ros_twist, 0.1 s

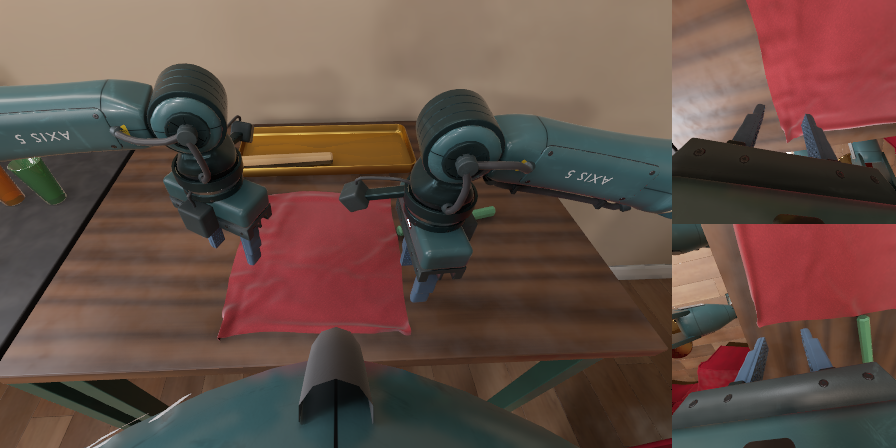R 341 -103 77, -1 -1 -100, 100 9 -1, 46. L 385 141 84, 4 5 -100, -43 -90 -6, 52. Base. Head 0 48. Camera 108 0 437, 67 0 -74, 0 -100 0

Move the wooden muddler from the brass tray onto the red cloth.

right_twist: {linear: {x: 0.114, y: -0.070, z: 0.001}, angular: {x: 0.00, y: 0.01, z: 0.13}}
right_gripper: {position: 0.046}
left_twist: {linear: {x: 0.190, y: -0.021, z: 0.000}, angular: {x: 0.04, y: -0.04, z: -0.71}}
left_gripper: {position: 0.052}
cmd_vel: {linear: {x: 0.000, y: 0.000}, angular: {z: 0.00}}
head: {pan: 0.00, tilt: 0.00}
